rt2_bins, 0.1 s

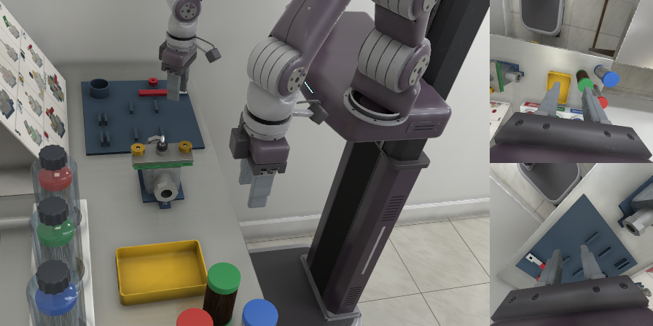R 388 -136 958, 0 1 -100, 54 84 1, 37. L 357 367 1112, -1 0 -100, -2 100 0, 43. Base. Camera 607 945 1698, -28 -71 -65, -96 25 14

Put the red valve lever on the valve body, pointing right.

0 122 109 122 127 127 151 156 128 128 128 128 128 128 138 128 128 128
